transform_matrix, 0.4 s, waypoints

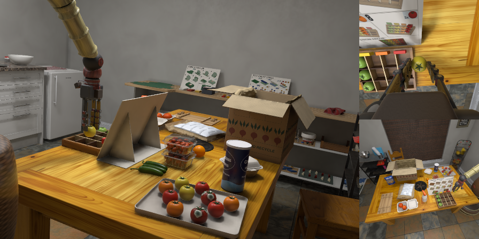R 609 187 924, -1 -2 -100, -97 -25 1, 46. Base. Camera -201 -967 1302, 76 62 -22, 65 -76 11
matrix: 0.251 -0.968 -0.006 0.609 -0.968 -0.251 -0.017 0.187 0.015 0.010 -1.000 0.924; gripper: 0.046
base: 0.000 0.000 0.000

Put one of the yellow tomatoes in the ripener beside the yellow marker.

matrix: 0.264 -0.964 0.000 0.750 -0.964 -0.264 -0.006 0.246 0.006 0.001 -1.000 0.922; gripper: 0.043
